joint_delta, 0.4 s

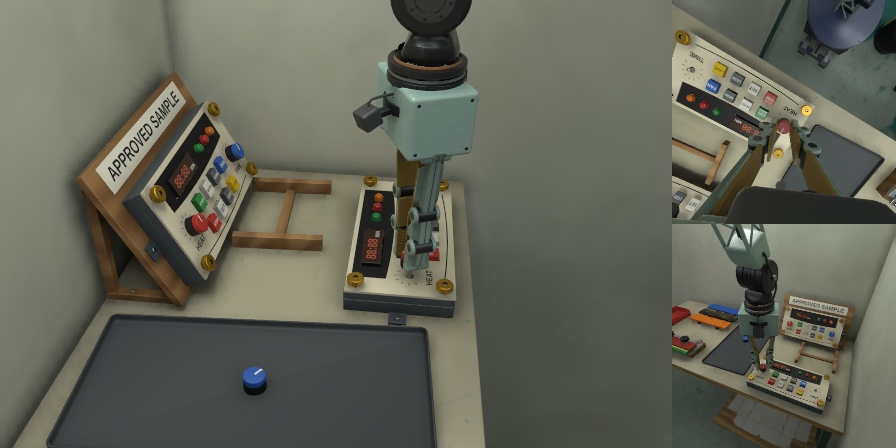R joints 5 35 118 0 27 153, 689 -57 86, 0 0 -100, -38 93 0, 25. Torso joints 145. Base. Camera 707 673 604, 10 -83 -56, -99 -12 0

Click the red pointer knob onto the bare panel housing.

R500504500500496499490 B500500500
